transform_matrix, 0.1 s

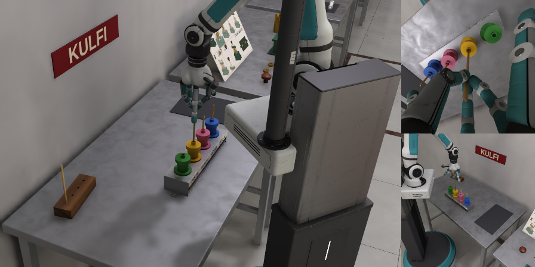R 340 224 276, 0 0 -100, 72 70 0, 2, tips 0 -8 147, 102 -33 139, 4 7 147, -7 8 147, -97 -31 142. Base. Camera -965 883 1123, 74 -39 -55, -44 -90 4
matrix: -0.697 0.717 0.001 0.340 0.717 0.697 0.003 0.224 0.001 0.002 -1.000 0.276; gripper: 0.002; thumb: 0.000 -0.008 0.147; index: 0.102 -0.033 0.139; middle: 0.004 0.007 0.147; ring: -0.007 0.008 0.147; little: -0.097 -0.031 0.142
base: 0.000 0.000 0.000

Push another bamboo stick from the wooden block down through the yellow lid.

matrix: -0.697 0.717 0.000 0.340 0.717 0.697 0.003 0.224 0.002 0.002 -1.000 0.258; gripper: 0.000; thumb: -0.001 -0.002 0.144; middle: 0.003 0.005 0.146; ring: -0.003 0.003 0.144; little: -0.101 -0.033 0.138
